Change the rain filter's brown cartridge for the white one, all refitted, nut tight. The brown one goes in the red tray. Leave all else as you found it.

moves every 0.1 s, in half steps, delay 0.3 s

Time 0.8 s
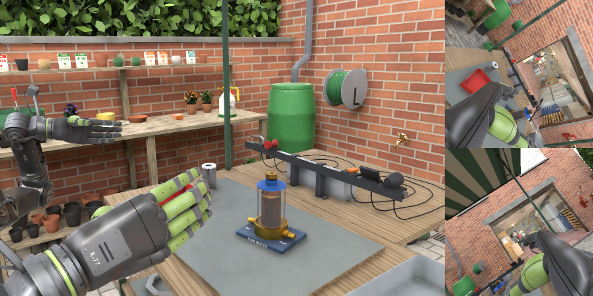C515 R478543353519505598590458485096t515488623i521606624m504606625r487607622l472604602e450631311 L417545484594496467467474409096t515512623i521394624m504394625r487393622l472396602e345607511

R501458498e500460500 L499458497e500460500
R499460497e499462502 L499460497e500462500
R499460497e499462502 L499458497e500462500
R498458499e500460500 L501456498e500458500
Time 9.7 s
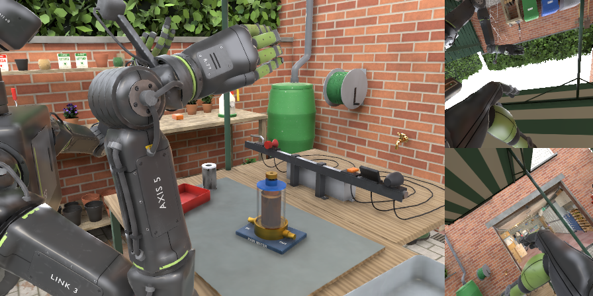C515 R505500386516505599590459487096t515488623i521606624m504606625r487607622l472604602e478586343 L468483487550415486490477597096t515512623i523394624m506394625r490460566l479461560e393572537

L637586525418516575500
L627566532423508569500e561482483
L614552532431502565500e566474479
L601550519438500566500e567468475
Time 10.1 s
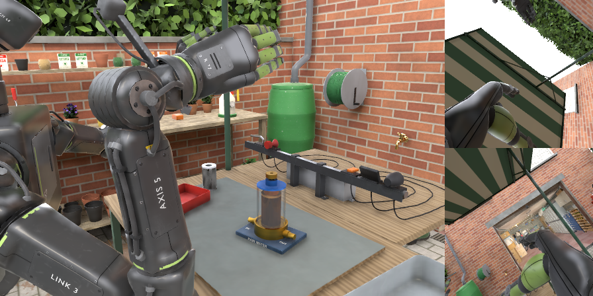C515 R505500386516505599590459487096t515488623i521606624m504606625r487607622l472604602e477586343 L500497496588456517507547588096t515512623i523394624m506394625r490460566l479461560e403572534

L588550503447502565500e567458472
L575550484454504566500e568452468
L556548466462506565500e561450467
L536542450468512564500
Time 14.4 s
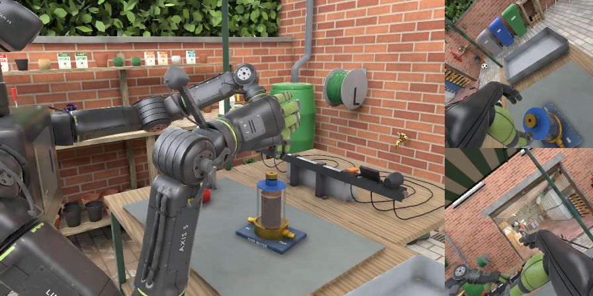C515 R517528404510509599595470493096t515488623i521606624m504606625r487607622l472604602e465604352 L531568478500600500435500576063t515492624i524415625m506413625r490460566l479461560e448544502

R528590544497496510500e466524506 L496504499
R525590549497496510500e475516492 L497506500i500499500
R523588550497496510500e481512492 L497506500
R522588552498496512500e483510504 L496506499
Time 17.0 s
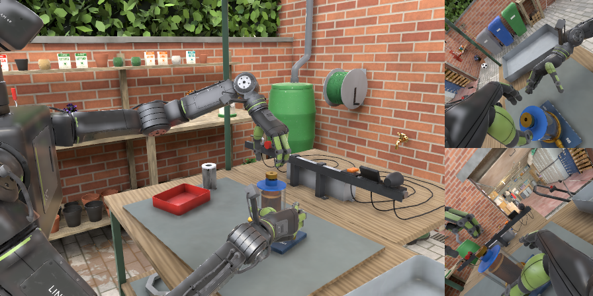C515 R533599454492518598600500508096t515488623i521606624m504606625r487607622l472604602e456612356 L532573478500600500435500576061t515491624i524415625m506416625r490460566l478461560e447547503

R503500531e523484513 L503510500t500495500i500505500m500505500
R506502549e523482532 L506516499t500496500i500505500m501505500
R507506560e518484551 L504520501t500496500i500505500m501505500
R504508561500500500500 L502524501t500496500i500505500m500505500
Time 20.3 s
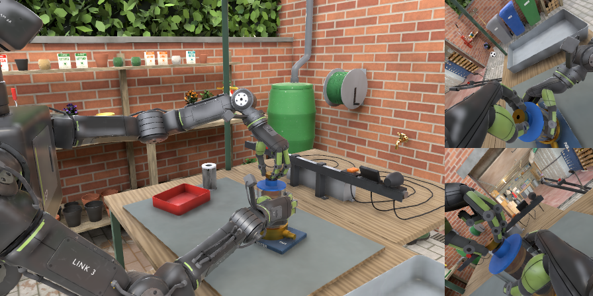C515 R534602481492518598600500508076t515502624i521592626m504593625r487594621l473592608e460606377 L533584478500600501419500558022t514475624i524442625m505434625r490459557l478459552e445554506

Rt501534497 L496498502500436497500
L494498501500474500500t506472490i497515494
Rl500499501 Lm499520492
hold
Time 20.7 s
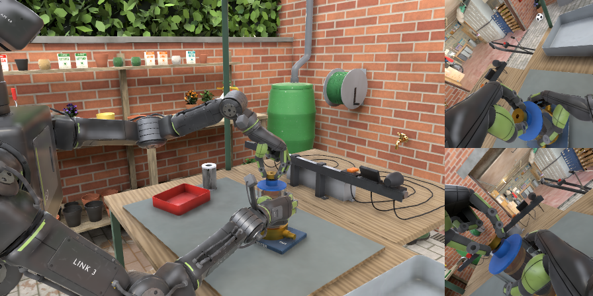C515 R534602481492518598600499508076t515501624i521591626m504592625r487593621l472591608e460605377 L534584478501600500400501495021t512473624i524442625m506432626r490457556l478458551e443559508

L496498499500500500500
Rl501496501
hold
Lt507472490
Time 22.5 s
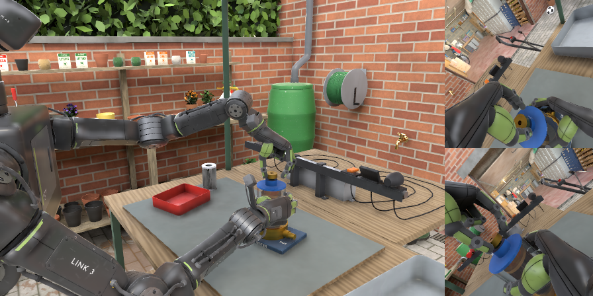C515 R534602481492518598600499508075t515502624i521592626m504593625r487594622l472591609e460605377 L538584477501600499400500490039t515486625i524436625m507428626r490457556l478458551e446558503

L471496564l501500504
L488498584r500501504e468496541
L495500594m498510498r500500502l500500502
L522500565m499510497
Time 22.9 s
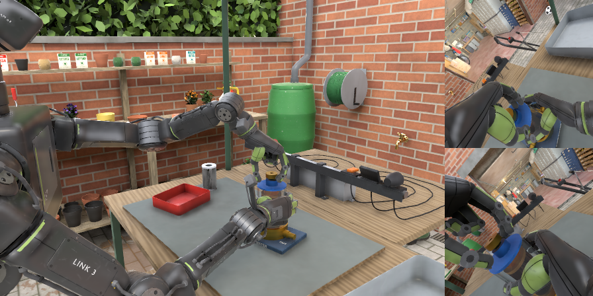C515 R534602481492518598600499508076t516502624i521592626m504593625r487594622l472591609e460605377 L530584473501600500400501490041t515482624i524427625m507425626r490459561l478461557e443561507

L554498513i499506499m500502499
L550496461i500501500m500499500
L526496428
Rt498534497r501495500 L509496414t500499500
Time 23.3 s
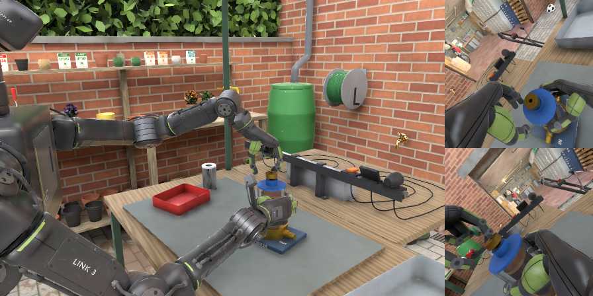C515 R534602481492518598600499508076t516501624i521592626m504593625r487594622l473591609e460606377 L532584489500600500400500490040t515481624i524425625m506427625r490460566l478461559e439560513

L500496406t508496501
L471496435t513488501
L440500484t504494500e470516543
L447500536t500498500
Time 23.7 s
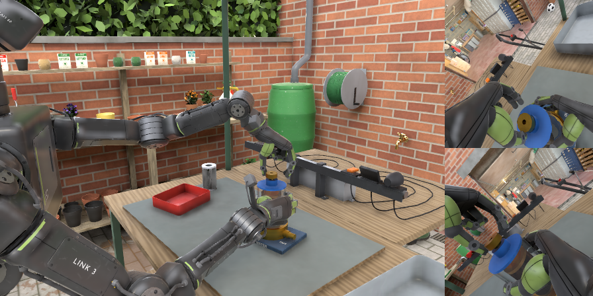C515 R534602481492518598600499508076t516501624i521592626m504593625r487594622l473591609e460606377 L538584479499600500400499490050t505491623i524426625m506426625r490460566l478461560e446558503

L470498568t498500500
L487500585t499501500
L495502594m497510499
L523500563m498511498
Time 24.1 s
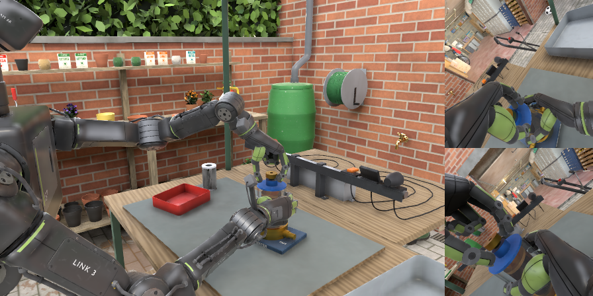C515 R534602481492518598600499508076t515501624i521592626m504593625r488594621l473591609e460605377 L530584473501600500400501491039t516480624i524426625m507425625r490460566l478461560e443560508

L555496514i499507499m500503500
L550496461i500501500m500499500
L524496429
L509496414
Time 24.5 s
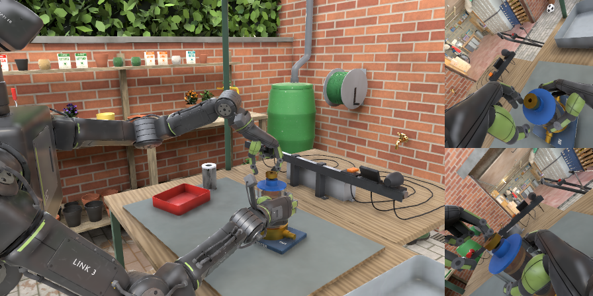C515 R534602481492518598600499508076t515501624i521592626m504593625r488594621l473591609e460606377 L532584489500600500400500490039t515480624i524425626m506427625r490460566l478461560e439560512

L500496406t508496500e522494464
L473496436500500497500t512488500
L441498487t504495500
L445500535t500499500
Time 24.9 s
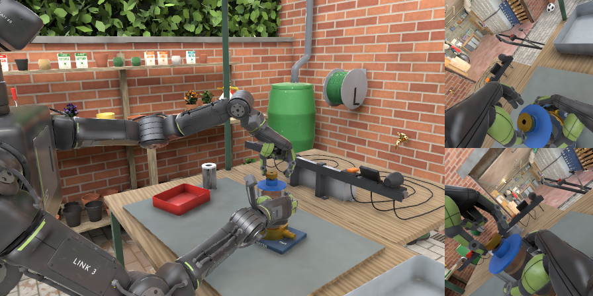C515 R534602481492518598600499508076t515501624i521592626m504593625r488594621l473591609e460606377 L538584479499600500400499490049t505491624i524426625m506426625r490460566l478461560e446558503

L471498567
L487500585m500502500
L495500594m498510498
L522500562m499510498
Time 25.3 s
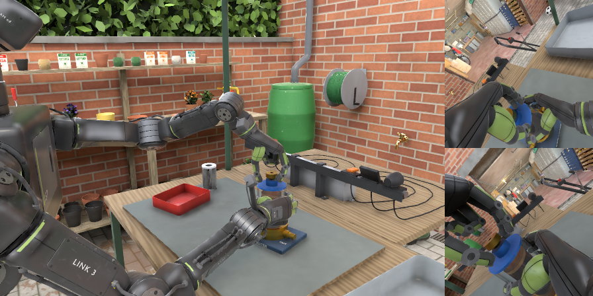C515 R534602481492518598600499508076t515501624i521592626m504593625r488594621l473591608e460605377 L530584473501600500400501490039t516480624i524426625m506424626r490460566l478461560e443560508

L555496514i498507499m500502499
L551496464i499501499m500499500
L526498431
L509496414i500499500
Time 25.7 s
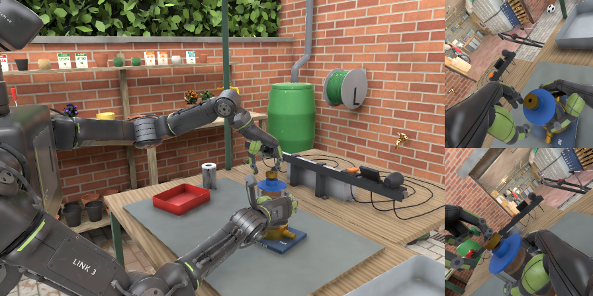C515 R534602481492518598600499508076t515501624i521592626m504593625r488594621l473591608e460605377 L531584489501600500400501490039t515480624i524425626m506427625r490460566l478461560e439560513

L500496406e523496462
L472496433t513489501e503502497
L442500486t505494500
L447500536t501499500
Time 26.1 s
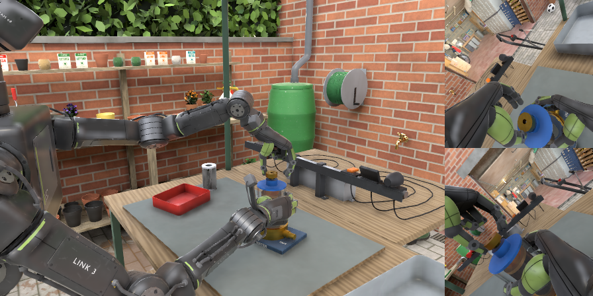C515 R534602481492518598600499508075t515502624i521592626m504593625r488594621l473591608e460605377 L538584479500600500401500490049t504490624i523426625m506426625r490460566l478461560e446558503

Ri500483500m501491500r499494501 L475498562t499501500
L506498549
L523500529m498509499
L516500508t499500500i500501500m499509499
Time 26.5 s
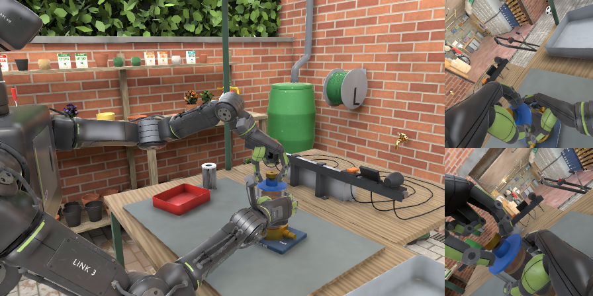C515 R534602480492518598600499508076t515501624i521592626m504593625r488594621l473591608e460605377 L530584473501600500400501490039t517479624i523426625m507425625r490460566l478461560e443560508

Rr500495500 L506498499m500503500
Lm500499500
Lm500498500
hold
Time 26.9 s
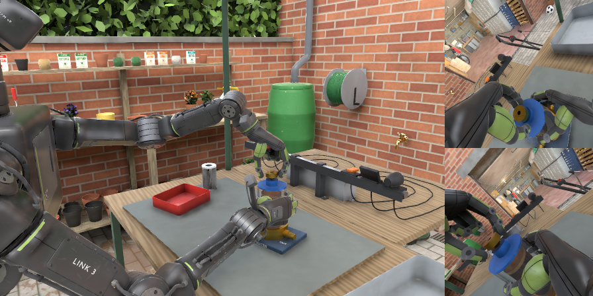C515 R534602481492518598600500508075t515501624i521592626m505593625r487593622l473591608e460605377 L533584480500600500400500490039t516480624i523426625m506427625r490460566l478461560e443559508

hold
L500496497
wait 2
L498498499
hold
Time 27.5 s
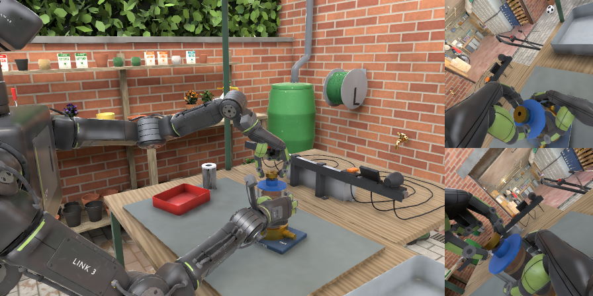C515 R534602481492518598600500508075t515501624i521592626m505593625r487594622l473591608e460605377 L534584480501600500400501490039t515480624i524426625m506426625r490460566l478461560e443559508

hold
L518498500
L535496495
L529496462
L510498431t501491499
L472498446t502488499
L438500488t501497500
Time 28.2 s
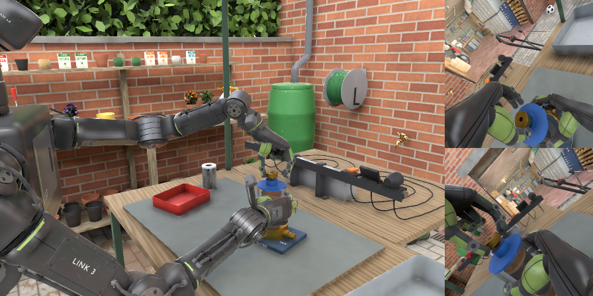C515 R534602481492518598600500508075t515501624i521592626m505593625r487594622l473591608e460605377 L537584480500600500400500490047t514488625i524426625m506426625r490460566l478461560e445558505

L444498537
L471498567t500502500e470498545
L487500585e471494541
L493500593m498509499
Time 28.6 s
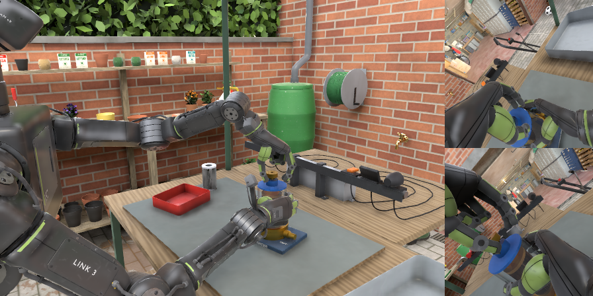C515 R535602480492518598600500508076t515501624i522591626m505593625r487594622l473591608e460605377 L533584471501600500400501490038t515479624i524426625m506426625r490460566l478461560e445560504

L522500562i498507500m499509499
L554498513i499506500m500502500
L550496461i500501500
L524496429m500499500
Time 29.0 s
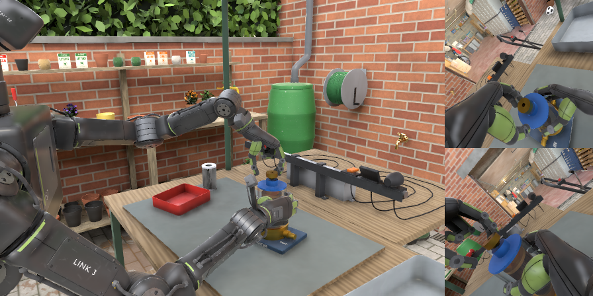C515 R535602480492518598600500508075t515501624i522591626m505592626r487593622l473591608e460605377 L530583486501600500400501491042t515481624i525421625m506425625r490460566l478461560e439560513

L509498414m500499500
L500496406t508496501
L471496435t513488501
L440500484t504494500e474514541
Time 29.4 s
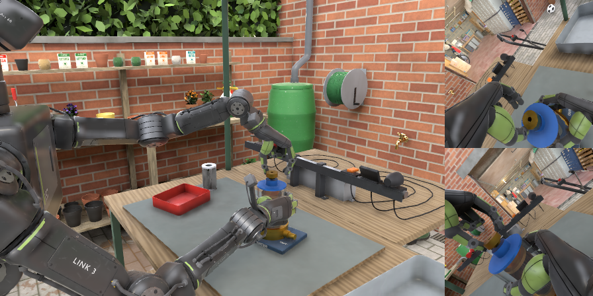C515 R534602481492518598600500508075t515501624i522591626m505592626r487594622l473591608e460605377 L539584483500600501401500490042t508484624i524426625m506427625r490460566l478461560e445557505

L447500536t500499500
L470498568
Rt500533497i499483500m499491499r501494500l501497501 L485498584
L495500594m497509498
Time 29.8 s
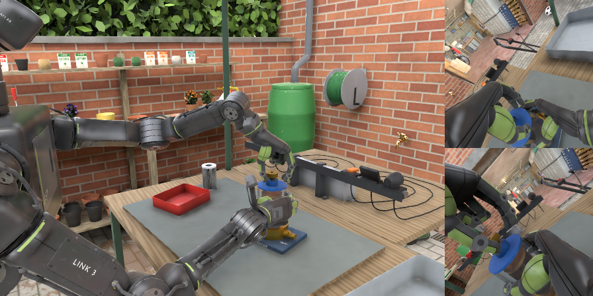C515 R535602480492517598600500508076t515501624i522592626m505592626r487594622l473591608e460605377 L533584470501600501400501490039t517480624i524426625m506426625r490460566l478461560e445559505

L523500563m498510498
L554498513i498506500m500502500
L549496463i499501500
L526496431
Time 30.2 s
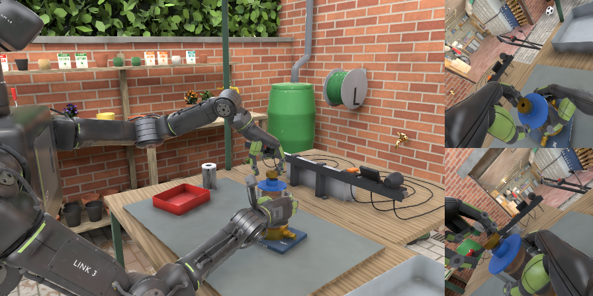C515 R535602480492518598600500508076t515501624i521591626m504592625r488593621l473591608e460606377 L530583486501600500400501491042t515480624i525421626m506425625r490460566l478461560e439560513

L509496414m500499500
L500496406
L471496435t514488500i501500500e498508499
L440500484t505494500e474512541
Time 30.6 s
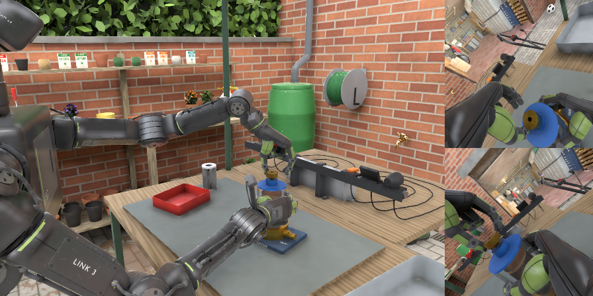C515 R534602481492518598600499508075t516501624i521591626m504592625r488593621l473591608e460606377 L539584483500600501401500490042t508484624i523426625m506427625r490460566l478461560e445557505

L445500535t501498500
L471500567t498500500
L487498585t498501500
L495500594m498510498
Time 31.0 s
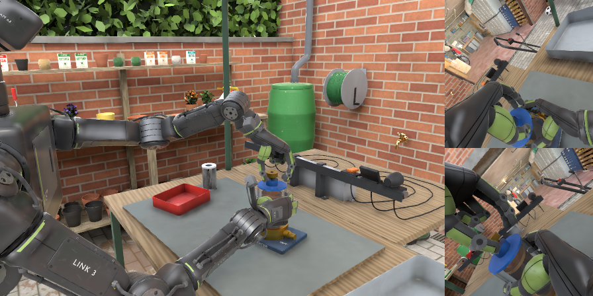C515 R534602480492517598600500508075t516501624i521591626m504592625r488593621l473591608e460605377 L533583471501600501400501490039t517480624i524426625m506426625r490460566l478461560e445559505

L522500562i497507499m499510498
L554496513i498507499m500502500
L550496461i499501500
L526496431
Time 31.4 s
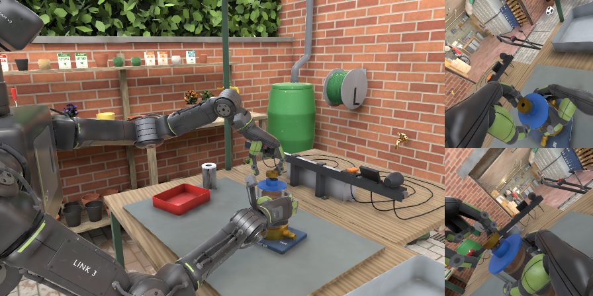C515 R534602480492517598600500508075t516501624i521591626m504592625r488593621l473591609e460606377 L530583486501600500400501491042t515480624i525421626m506425625r490460566l478461560e439560513

Rt498534497l499498501 L509496417m500499500
L501496408t508496500
L472496433t513488501e498506499
L440500484t505494500
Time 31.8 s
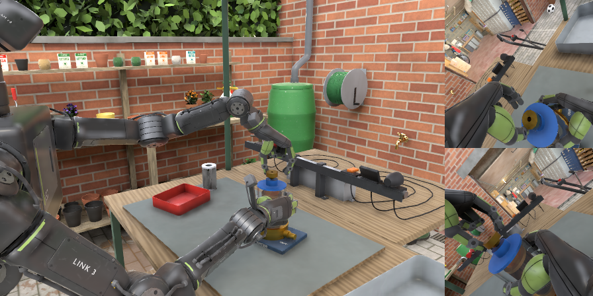C515 R534602481492518598600500508075t516501624i521591626m504592625r488593621l473591609e460606377 L538584483500600501401500490042t507484624i523426625m506427625r490460566l478461560e445557505

L445500535t501499500
L473498561t499501500
L506498549
L524500530m498508499
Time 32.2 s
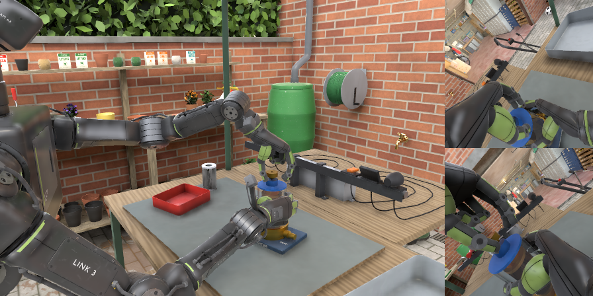C515 R534602480492517598600500508075t516501624i521591626m504592625r488593621l473591609e460605377 L533583471501600501400501490038t516479625i523426625m506426625r490460566l478461560e445559505

L518498510i500501500m498508499
L506496499m499503500
Lm500500499
Lm501499500
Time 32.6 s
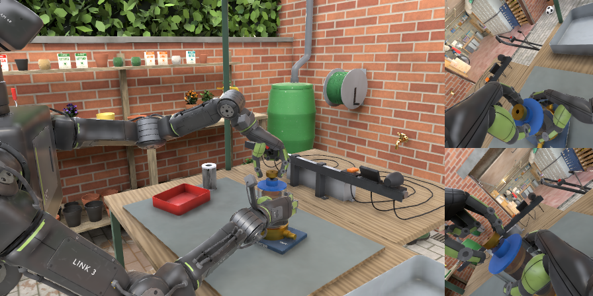C515 R534602481492518598600499508075t515501624i521591626m504592625r488593621l473591609e460605377 L533583479500600500400500491040t516480624i523426625m507425625r490460566l478461560e443559508

L501498498
L517496501
L534496497
L529496462
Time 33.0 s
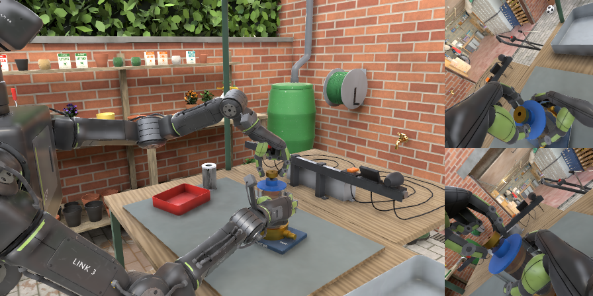C515 R534602481492518598600499508075t515501624i521591626m504592625r488593621l472591609e460605377 L534583480500600500400500490039t516480625i524426625m506427625r490460566l478461560e443559508

L510496431t500492499
L472498449t501488499
L436500489t500497500e473518542
L445500535e467508553
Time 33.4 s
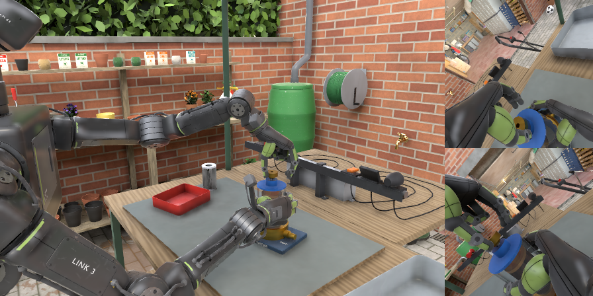C515 R534602481492518598600499508075t515501624i521591626m504592625r488593621l472591609e460605377 L539583475500600500400500491044t515485625i524426625m507426625r490460566l478461560e447557502

L471498567
L487498585t500501500
L493500593
L522500562i498507499m498509498
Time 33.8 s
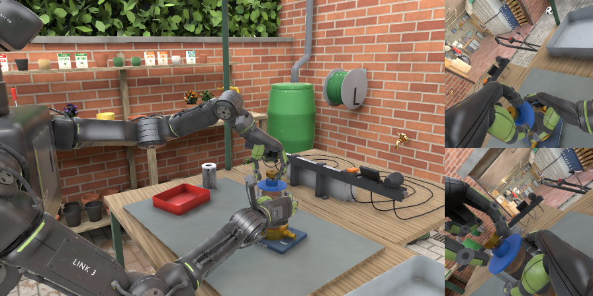C515 R534602481492518598600499508075t515501624i521592626m504592625r488593621l472591608e460606377 L531583474501600500400501491041t515480624i524426625m508422626r490460566l478461560e443559508

L554498513m499502500
L550496461i500501500m500499500
L522498435m500498500
L487498450
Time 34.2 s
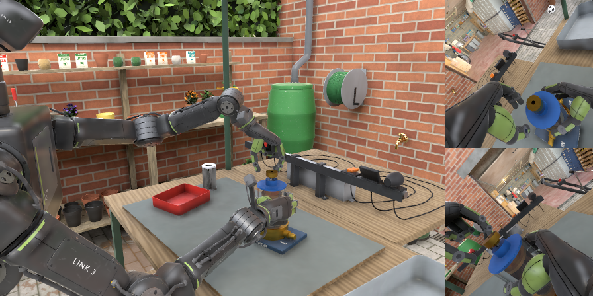C515 R534602481492518598600499508075t515502624i521592625m504592625r488593621l472591608e460606377 L534583489501600500400501490039t515480624i524426625m506427625r490460566l478461560e440559512

L466498469t508498500
Rm501491500r500494501l501498501 L473498488t509494500
Lt503497500
L498498499t500499500
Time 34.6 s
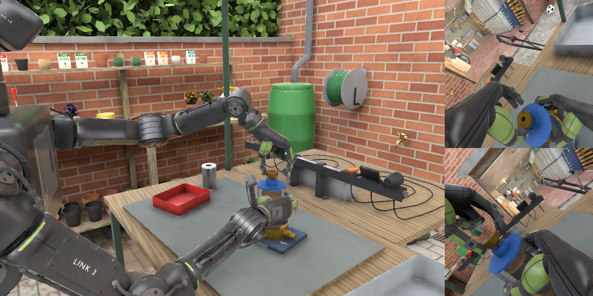C515 R534602481492518598600499508075t515501624i521592626m504592625r488593621l472591608e460606377 L536583480500600500400501491043t511484624i524426625m506426625r490460566l478461560e445557505

hold
Rr500495500l500497501 Lt499496500i500505500m500504500
L498496499t499496500
Li500505500m500504500
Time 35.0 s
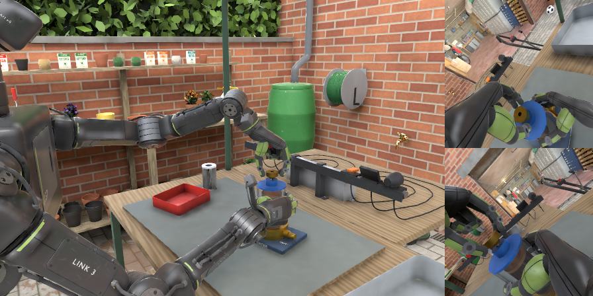C515 R534602481492518598600500508075t515501624i521591626m505592625r488593622l473591608e460606377 L534583480501600500400501490039t516480624i524426625m506426625r490460566l478461560e443559507

L500496497t500496500i500505500m500504500
Lt500496500i500505500m500504500
Lt500501500i500506500m500504500
Li500500499m500502500
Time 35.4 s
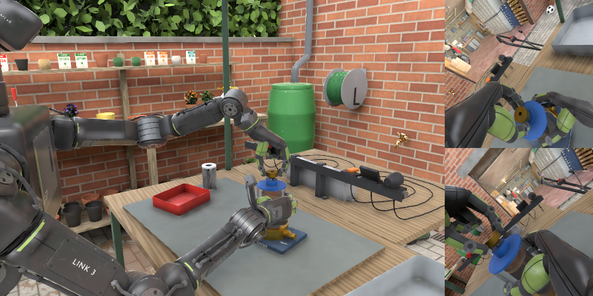C515 R534602481492518598600500508075t515501624i521591626m505592625r488593622l473591608e460606377 L534583480501600500400501490031t515477624i524431626m506430625r490460566l478461560e443559507

Lt500493499i499503499
Lt501486497i499505498m500503498r500500497l501500498
Lt502482496i499507498m500505498
Lt502485496i499508498r500500497l501499497
Lm500506498r500500497l501500497
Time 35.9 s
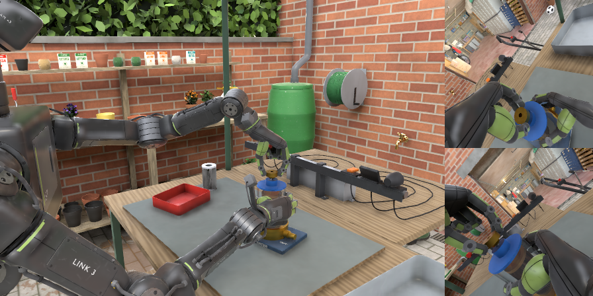C515 R534602481492518598600500508075t515501624i521591626m505592625r488593622l473591608e460606377 L534583480501600500400501490029t515477625i524434625m506433625r490460566l478461560e444558507

Li499508498
Lr500500497l500500498
L498498499500494500500t501486497r500500497l500500498
L498496499500460500500
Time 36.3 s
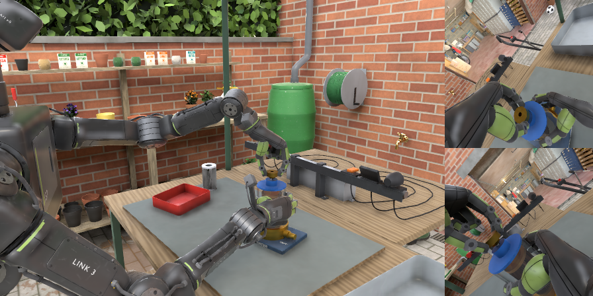C515 R534602481492518598600500508075t515501624i521591626m505592625r488593622l473591608e460606377 L534583480500600500400500490026t515475624i524434625m506433625r490460562l479461556e443558507

L498496499501418498500r500499497l500499498e526484462
L500496497501396498500
L501494498501394498500
L500492500503400497500r499499499l500499499
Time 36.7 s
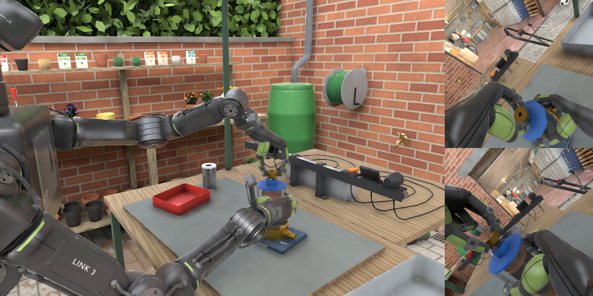C515 R534602481492518598600500508075t515501624i521591626m505592625r488593622l473591608e460606377 L534583480500600500405500469026t515475624i524434625m506433625r490460559l479461554e444558506

L498492499503408497500
L498484499501428498500e526452415
Re503498500 L497468500501464498500t502485496r500499499l500499499e513446453
L494458511501492498500e500460497
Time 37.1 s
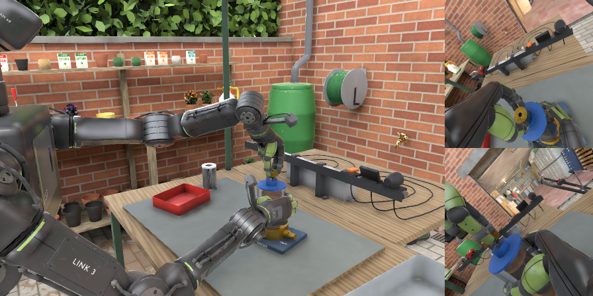C515 R534602481492518598600500508075t515501624i521591626m505592625r488593622l473591608e460605377 L534583480500600500453500412026t514475624i524435625m506433625r490459557l478459552e453554490

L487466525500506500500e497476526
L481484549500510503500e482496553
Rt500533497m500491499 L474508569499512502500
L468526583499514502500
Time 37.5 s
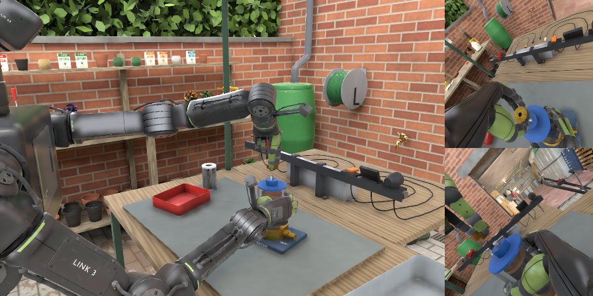C515 R534602480492517598600500508075t515501624i521592626m505593625r488594622l473591608e460605377 L534577481501600500474501403026t515475624i524434625m506433625r490458556l478458551e456544481

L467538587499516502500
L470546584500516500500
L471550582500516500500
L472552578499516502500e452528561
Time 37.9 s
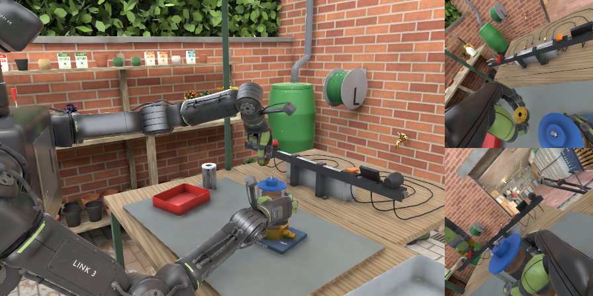C515 R534602480492518598600500508075t515501624i521591626m504592625r488593622l473591608e460606377 L529580497500600500465500406026t515475624i524434625m506433625r490458556l478458551e450547497

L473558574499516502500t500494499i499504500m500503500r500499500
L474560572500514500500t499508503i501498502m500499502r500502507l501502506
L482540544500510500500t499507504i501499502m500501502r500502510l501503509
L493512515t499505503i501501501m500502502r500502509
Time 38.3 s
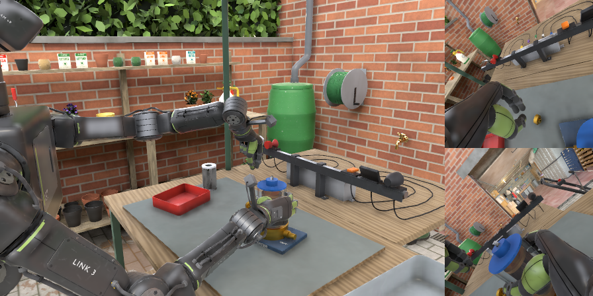C515 R534602481492518598600500508075t515501624i521592626m504592625r488593622l473591608e460606377 L523591515500600500454500411006t516461621i523442623m506438623r490458556l478458551e440555513

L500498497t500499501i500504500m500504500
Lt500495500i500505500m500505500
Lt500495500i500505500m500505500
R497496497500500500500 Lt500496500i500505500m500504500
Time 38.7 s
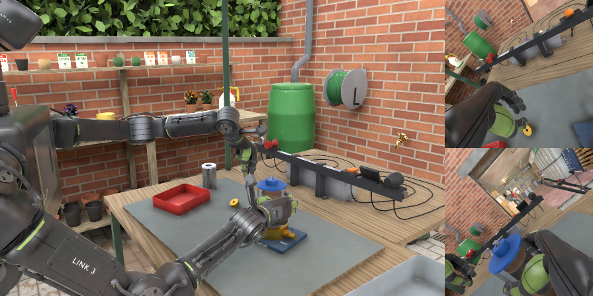C515 R534602481492518598600499508075t516501624i521592626m504592625r488593622l473591608e460605377 L520598524500600500449500414011t515467624i524442625m506440625r490460566l479461559e432559520

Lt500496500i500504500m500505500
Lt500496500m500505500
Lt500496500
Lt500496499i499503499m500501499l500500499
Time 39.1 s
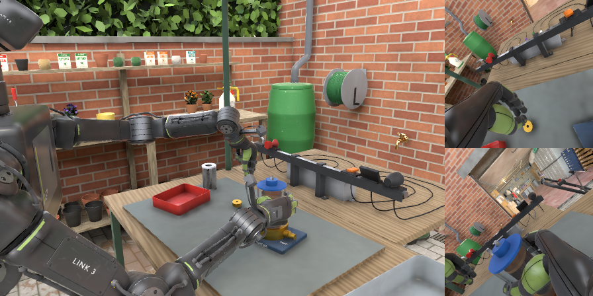C515 R534602481492518598600499508075t516502624i521592625m504592625r488593622l473591608e460605377 L520598523500600500449500414000t515462624i524448626m506445625r490460566l479461560e432559520

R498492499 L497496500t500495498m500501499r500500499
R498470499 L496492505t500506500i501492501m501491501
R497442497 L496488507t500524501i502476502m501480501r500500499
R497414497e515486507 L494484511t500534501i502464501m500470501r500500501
